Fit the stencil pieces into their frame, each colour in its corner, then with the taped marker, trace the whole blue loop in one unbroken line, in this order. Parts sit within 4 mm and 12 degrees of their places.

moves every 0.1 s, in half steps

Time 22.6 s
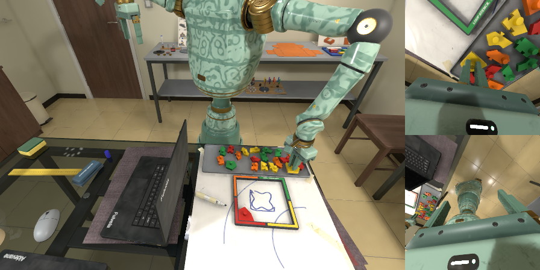C539 R428550466499600500434499575110e403498534 L589652385500600500462500593011e610529394

L472438440500446500500
L460460416501426502500
L453484402501410502500
L454498399500404500500
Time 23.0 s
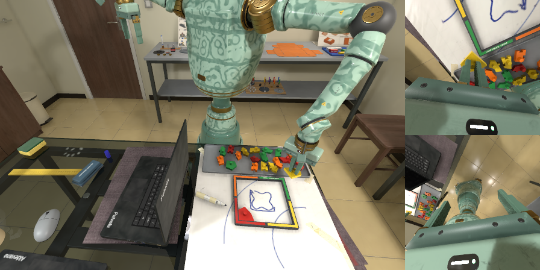C539 R428550466499600500434499575110e403498534 L582644368500600501421500562011e609527394

L456498402498404501500
L457498404498404501500
L455500401500404500500
L454516404500412500500
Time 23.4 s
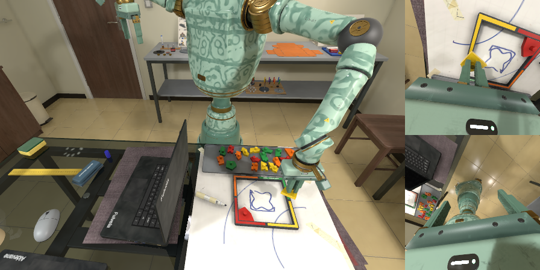C539 R428550466499600500434499575110e403498534 L572644347500600501400500494011e600535386

L459534410497422499500
L474542443497452499500e428544471
L491540477e454530486
L501526494e482520497
